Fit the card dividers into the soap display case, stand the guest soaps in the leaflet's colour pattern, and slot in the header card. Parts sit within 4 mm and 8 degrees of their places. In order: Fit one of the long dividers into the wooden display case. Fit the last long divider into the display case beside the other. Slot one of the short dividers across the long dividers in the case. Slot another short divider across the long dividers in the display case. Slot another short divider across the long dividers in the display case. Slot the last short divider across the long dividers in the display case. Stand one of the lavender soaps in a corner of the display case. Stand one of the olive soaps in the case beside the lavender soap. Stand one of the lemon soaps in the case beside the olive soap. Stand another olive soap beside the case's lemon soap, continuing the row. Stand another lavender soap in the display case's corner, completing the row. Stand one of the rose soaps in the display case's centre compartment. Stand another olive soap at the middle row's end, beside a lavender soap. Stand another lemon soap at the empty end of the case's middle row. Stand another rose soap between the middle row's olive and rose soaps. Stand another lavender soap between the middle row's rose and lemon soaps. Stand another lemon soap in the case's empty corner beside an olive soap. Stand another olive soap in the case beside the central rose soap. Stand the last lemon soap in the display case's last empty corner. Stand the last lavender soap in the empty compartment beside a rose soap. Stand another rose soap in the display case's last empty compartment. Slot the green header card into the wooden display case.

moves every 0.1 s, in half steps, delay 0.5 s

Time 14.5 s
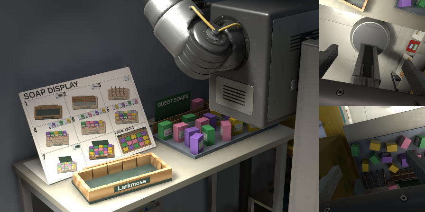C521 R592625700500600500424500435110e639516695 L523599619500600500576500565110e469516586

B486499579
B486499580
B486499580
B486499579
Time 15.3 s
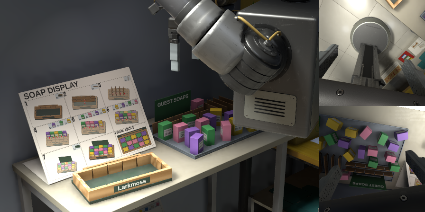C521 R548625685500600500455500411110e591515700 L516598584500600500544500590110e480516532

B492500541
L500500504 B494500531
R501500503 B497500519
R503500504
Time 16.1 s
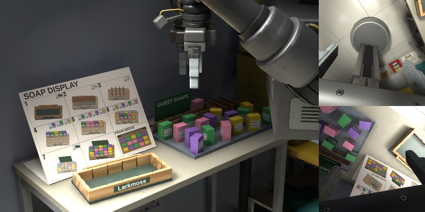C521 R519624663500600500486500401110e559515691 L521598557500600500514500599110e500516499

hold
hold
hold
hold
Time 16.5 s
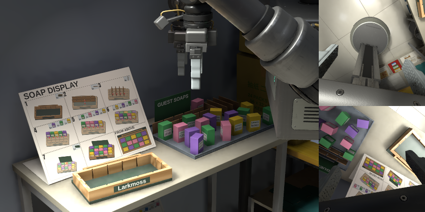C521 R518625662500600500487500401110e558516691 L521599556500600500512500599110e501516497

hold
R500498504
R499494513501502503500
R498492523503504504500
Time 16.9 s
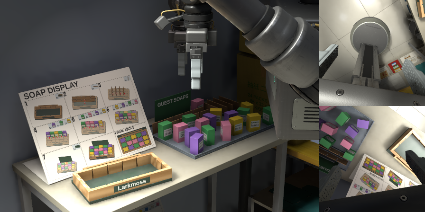C521 R518624662500600500487500401110e558516691 L521598556500600500512500599110e501516498

R499488535504504506500e528494507
R499486544504504506500e535494510
R499482553505506509500e544494514
R503480559505508509500e551498518
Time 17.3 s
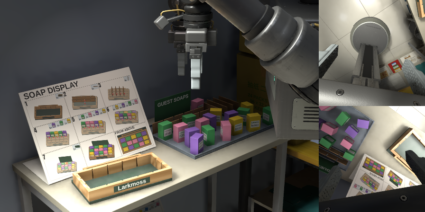C521 R518624662500600500487500401110e558516691 L521598556500600500512500599110e501516498

R506478567506508510500e559500519
R512480574506508510500e566504520
R515480580506508511500e571508523
R523484584504510511500e575512524
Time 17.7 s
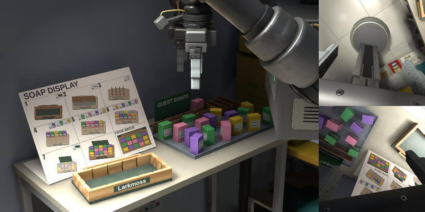C521 R518622668497600502485501401110e563515693 L521598556500600500512500599110e501516498

R528488586504510511500e577518525
R532494586505510509500
R539500582503508508500
R543508578501506507500
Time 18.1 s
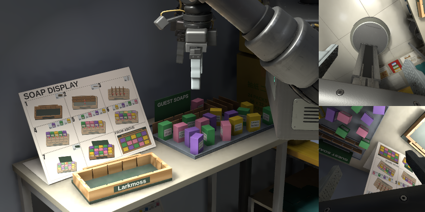C521 R519619681491599505479503402110e574515697 L521599556500600500512500599110e501516498

R545518574499506506500e579552529
R546528566497504505500e569562528
R545538559496502505500e566570529
R543548549496498503500e556572526
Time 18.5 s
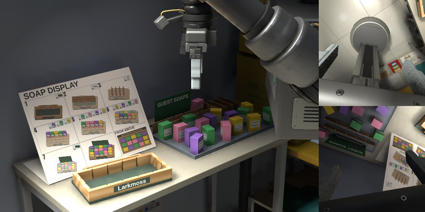C521 R524616699484598508472504404110e592520703 L521598556500600500512500599110e501515498

R538558538495494502500e545578526
R532564526494490499500e535582525
R524568516492488498500e524584524
R516572508492484498500e516586523
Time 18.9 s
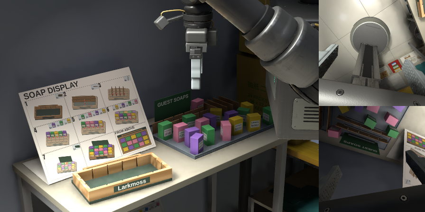C521 R532619711480598508470501405110e604529707 L521599556500600500512500599110e501516498

R506572501494480499500e501584521
R499572493495476497500e489578519
R493568488495474496500e483574518
R485564484495472496500e468568516
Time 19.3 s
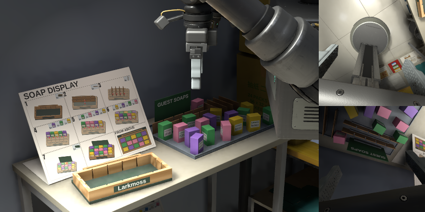C521 R540631719478598502474496403110e614547713 L521598556500600500512500599110e501516498

R480556482497470496500e463562513
R475550482498468495500e456552514
R473542483500466496500e452542513
R471536486503466495500e449532509
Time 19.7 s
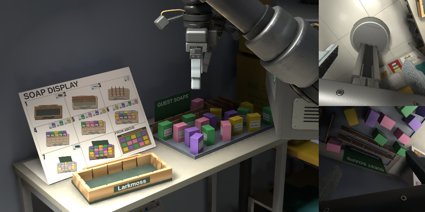C521 R541645719479598494488491401110e613563717 L521598556500600500512500599110e501516498

R472528489504466495500e449524505
R473520492506466496500
R473512496506468496500
R475508501509470495500e453510502
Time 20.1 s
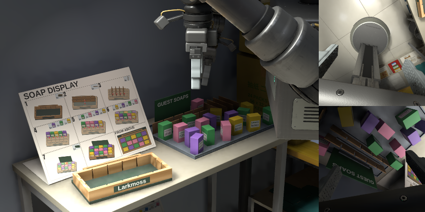C521 R538655717483598489505489401110e608571719 L521598556500600500512500599110e501516498

R475502506510472494500e451498501 Le496500503
R477498507510474494500e457492502
R477492511511474494500e460488501
R480488515511474494500e462486500
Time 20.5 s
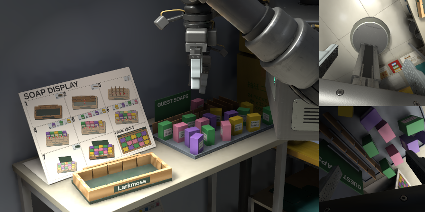C521 R532661714489599487528491404110e598576720 L521598556500600500512500599110e502516497

R484488515509478495500e470486499
R490490513506484496500e475486497 Le502500501
R490490511506488496500e478486499
R493492510506490496500e483490499
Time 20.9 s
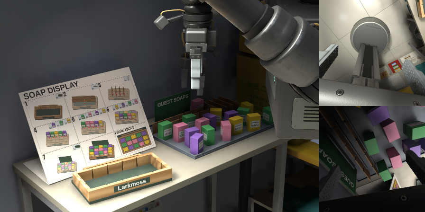C521 R527662715495599491546495411110e588577721 L521599556500600500512500599110e501516498

R494492508505492498500e489492499
R497496505
R499496502503498499500
hold
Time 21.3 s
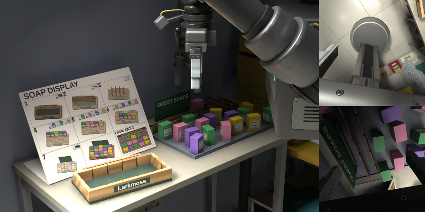C521 R524660718498600496557498418110e584575720 L521598556500600500512500599110e501516498

hold
hold
R496492505500500500460
R491490509500500500460
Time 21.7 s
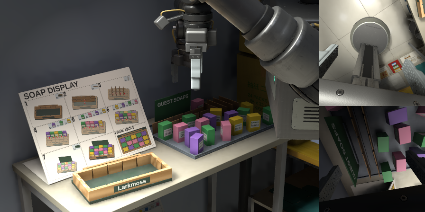C521 R523658720500600499561500421110e581573720 L521598556500600500512500599110e501516498

R482506520500498500460
R474532527500498500460
R474564532500500500460
R476586526500500500460
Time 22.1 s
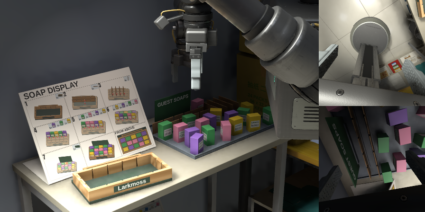C521 R523658720500600500562500421110e581573720 L521598556500600500512500599110e501516498

R487608518502500501463
R494612508
R501592503e470530493
R503560499e480520495
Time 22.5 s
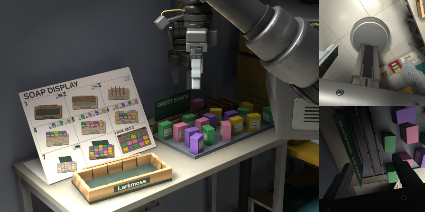C521 R520661723500600500562500422060e578573720 L521598556500600500512500599110e501516498

R501528498e490506498
hold
hold
hold
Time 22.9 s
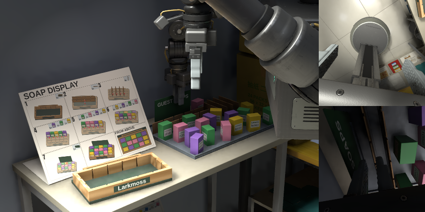C521 R517681727501600500562499422015e569578718 L521598556500600500512500599110e501516498

hold
R498510499
R498518499
R499526497
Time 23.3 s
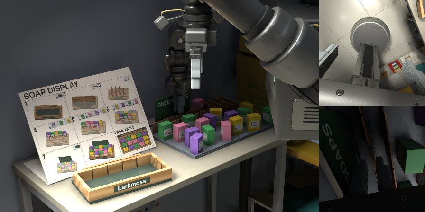C521 R517687726500600500562500422015e566581717 L521598556500600500512500599110e501516498

R501526498
R501520498
R500508500
hold
hold
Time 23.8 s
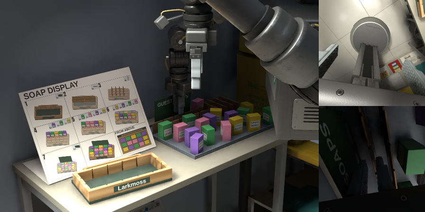C521 R517689726500600500562500422015e565581717 L521598556500600500512500599110e501516498

hold
R500500500500500500485
hold
hold
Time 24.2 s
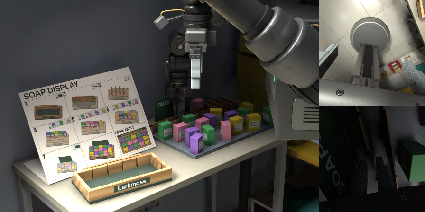C521 R517692726500600500562500422015e564583716 L521598556500600500512500599110e501516498

hold
R500494500
R500484500
R498466499
R498446499
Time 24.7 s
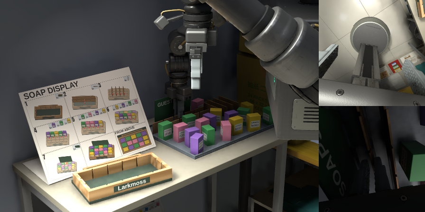C521 R517692726500600500562500422002e564583716 L521598556500600500512500599110e501516498

R498420499
R500394500
R501378498498500499500
R502378496
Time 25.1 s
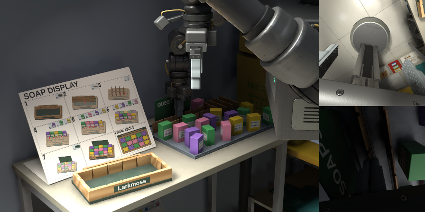C521 R517691726500600500562500422002e564583717 L521598556500600500512500599110e501516498

R497396488
R490418473e503470499
R479448446
R468470414500502500500
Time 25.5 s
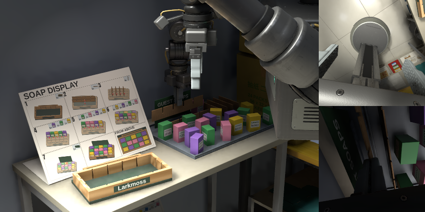C521 R517677726500600501562501422002e570577718 L521598556500600500512500599110e501516498

R460492388500504500500
R455510375498506499500
R451524369498506499500e420494478
R449530370498508499500e410496471
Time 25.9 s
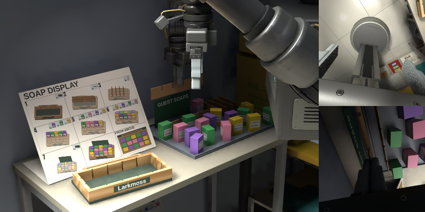C521 R516657724499600500562500422002e574572719 L521598556500600500512500599110e501516498

R447532369497508501500e403500461
R446534371497508501500e399510452
R443532372500506500500e395510446
R442532371500506500500e391514435
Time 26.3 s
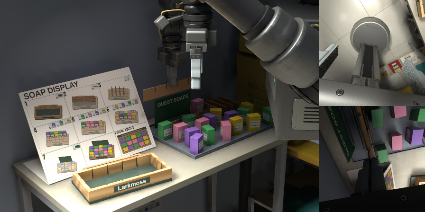C521 R509654705500600501560501420002e566569717 L521598556500600500512500599110e501516498

R438532374500506500500e392516425
R436534377497506501500e400520417
R433534380499506502500
R431534379499508502500
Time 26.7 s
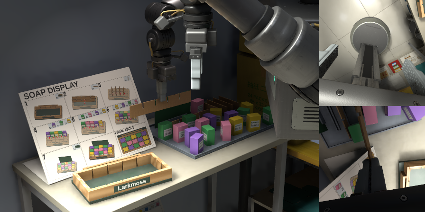C521 R499660681500600500556500417002e548569710 L521599556500600500512500599110e501516498

R431534384
R432536386500506500500
R439538400
R453536422499504502500
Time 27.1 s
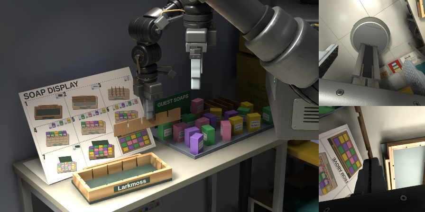C521 R488666657500600500553500415002e527572696 L521598556500600500512500599110e501516498

R470532451e473522445
R485528475e483512466
R493518492e491510482
R498508499500500500500
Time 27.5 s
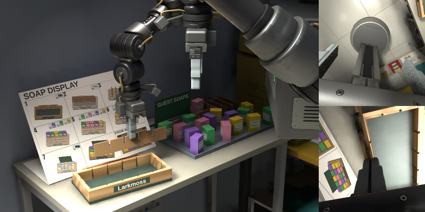C521 R475673634500600500549500413002e511578676 L521598556500600500512500599110e501515498

hold
hold
hold
R501500498
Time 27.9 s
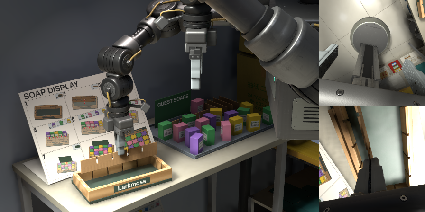C521 R468680622500600500547500412002e504583664 L521599556500600500512500599110e501516498

R501502498501500498500
hold
R501502498
R501506498
R501510498
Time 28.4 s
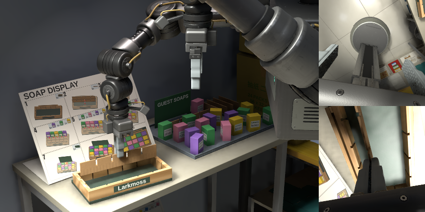C521 R467681622500600500547500412002e504584663 L521598556500600500512500599110e501516498

R500512500
R500512500
R500512500
R500512500
